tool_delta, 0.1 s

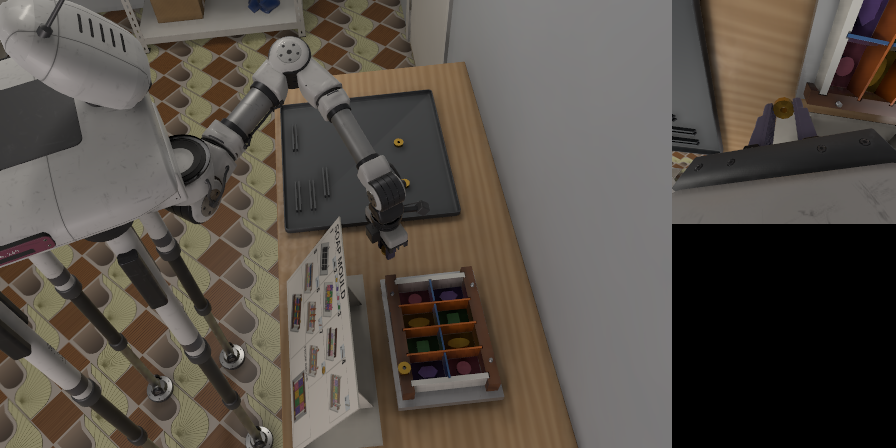R 35 1218 762, 0 100 1, 46 0 -89, 26. Base. Camera 1336, -6 82 57, 100 7 0

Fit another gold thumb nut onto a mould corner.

R487548499500500492494
